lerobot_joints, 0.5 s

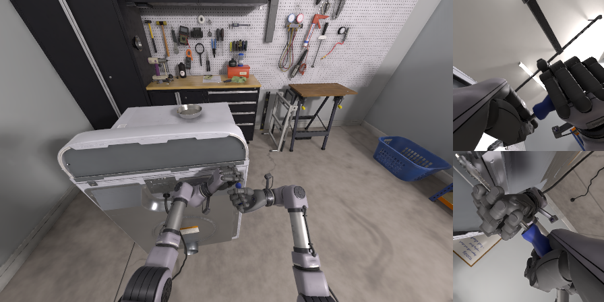R joints 36 2 79 108 -95 107, 545 -19 951, -23 62 75, -2 77 -64, 0, tips 20 64 106, 21 40 64, 5 38 65, -11 35 62, -27 35 56. L joints 47 -5 46 122 -77 -95, 637 -60 904, 18 -98 -3, -1 2 -100, 0, tips 12 -44 123, 20 -46 124, 5 -50 125, -10 -43 120, -30 -54 110. Torso joints 262. Base. Head 0 40. Camera 242 -2 1385, 76 0 -65, 0 -100 0
{"right_j1.pos": 35.6, "right_j2.pos": 1.9, "right_j3.pos": 79.3, "right_j4.pos": 108.3, "right_j5.pos": -95.5, "right_j6.pos": 107.1, "right_grip.pos": 0, "right_thumb_x.pos": 20.5, "right_thumb_y.pos": 63.7, "right_thumb_z.pos": 106.5, "right_index_x.pos": 21.4, "right_index_y.pos": 39.7, "right_index_z.pos": 64.4, "right_middle_x.pos": 5.0, "right_middle_y.pos": 37.6, "right_middle_z.pos": 65.2, "right_ring_x.pos": -11.0, "right_ring_y.pos": 35.3, "right_ring_z.pos": 61.9, "right_little_x.pos": -26.6, "right_little_y.pos": 35.0, "right_little_z.pos": 56.0, "left_j1.pos": 46.8, "left_j2.pos": -4.6, "left_j3.pos": 46.1, "left_j4.pos": 122.5, "left_j5.pos": -77.3, "left_j6.pos": -95.2, "left_grip.pos": 0, "left_thumb_x.pos": 11.6, "left_thumb_y.pos": -44.1, "left_thumb_z.pos": 122.7, "left_index_x.pos": 20.3, "left_index_y.pos": -45.6, "left_index_z.pos": 124.0, "left_middle_x.pos": 5.0, "left_middle_y.pos": -49.9, "left_middle_z.pos": 125.0, "left_ring_x.pos": -10.4, "left_ring_y.pos": -43.3, "left_ring_z.pos": 120.0, "left_little_x.pos": -29.5, "left_little_y.pos": -54.1, "left_little_z.pos": 109.6, "t1.pos": 262.3, "forward.pos": 0.0, "left.pos": 0.0, "turn_left.pos": 0.0, "pan.pos": 0.1, "tilt.pos": 40.0}

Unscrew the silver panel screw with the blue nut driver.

{"right_j1.pos": 42.1, "right_j2.pos": -5.4, "right_j3.pos": 88.6, "right_j4.pos": 70.1, "right_j5.pos": -114.4, "right_j6.pos": 113.4, "right_grip.pos": 0, "right_thumb_x.pos": 25.4, "right_thumb_y.pos": 83.3, "right_thumb_z.pos": 88.0, "right_index_x.pos": 21.4, "right_index_y.pos": 42.7, "right_index_z.pos": 60.4, "right_middle_x.pos": 5.0, "right_middle_y.pos": 45.6, "right_middle_z.pos": 68.2, "right_ring_x.pos": -11.0, "right_ring_y.pos": 37.4, "right_ring_z.pos": 54.5, "right_little_x.pos": -27.6, "right_little_y.pos": 38.1, "right_little_z.pos": 53.5, "left_j1.pos": 48.1, "left_j2.pos": -3.8, "left_j3.pos": 44.8, "left_j4.pos": 122.8, "left_j5.pos": -77.9, "left_j6.pos": -95.3, "left_grip.pos": 0, "left_thumb_x.pos": 22.1, "left_thumb_y.pos": -82.7, "left_thumb_z.pos": 98.3, "left_index_x.pos": 18.2, "left_index_y.pos": -24.3, "left_index_z.pos": 111.9, "left_middle_x.pos": 5.0, "left_middle_y.pos": -38.7, "left_middle_z.pos": 118.7, "left_ring_x.pos": -10.5, "left_ring_y.pos": -41.3, "left_ring_z.pos": 119.1, "left_little_x.pos": -29.5, "left_little_y.pos": -49.9, "left_little_z.pos": 108.5, "t1.pos": 262.5, "forward.pos": 0.0, "left.pos": 0.0, "turn_left.pos": 0.0, "pan.pos": 0.1, "tilt.pos": 40.0}
